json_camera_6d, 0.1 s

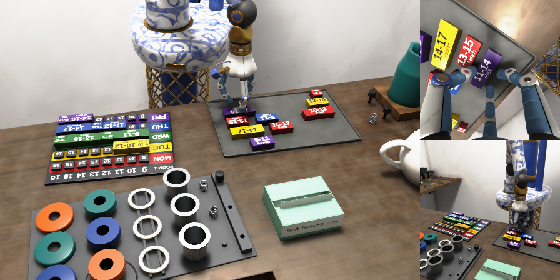R 80 -111 1125, 1 80 60, -21 -58 79, 38, tips 0 -36 147, 20 11 146, -20 12 147. Base. Camera 706, 1 -75 -66
{"arm": {"position": [0.080, -0.111, 1.125], "rotation": [-0.979, 0.127, -0.161, -0.205, -0.583, 0.786], "gripper": 0.038, "thumb": [0.000, -0.036, 0.147], "index": [0.020, 0.011, 0.146], "middle": [-0.020, 0.012, 0.147]}, "base": [0.000, 0.000, 0.000]}

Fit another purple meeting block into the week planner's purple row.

{"arm": {"position": [0.090, -0.111, 1.128], "rotation": [-0.977, 0.133, -0.168, -0.214, -0.582, 0.785], "gripper": 0.038, "thumb": [0.000, -0.035, 0.147], "index": [0.020, 0.011, 0.146], "middle": [-0.020, 0.012, 0.147]}, "base": [0.000, 0.000, 0.000]}
